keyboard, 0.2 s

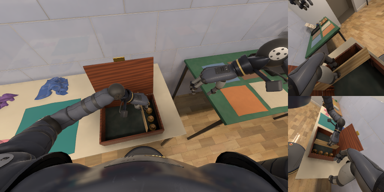R 253 365 256, 0 100 0, -98 0 21, 49, tips 15 15 125, 24 79 125, 7 79 125, -10 40 66, -22 39 59. L -11 559 267, 2 100 1, -98 2 -19, 0, tips 16 -39 124, 24 -54 125, 8 -53 125, -10 -43 56, -22 -42 51. Base. Head 0 57. Camera 706, 0 84 54, 100 0 0

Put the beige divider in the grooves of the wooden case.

L> d1 f2 w1 e1 l1
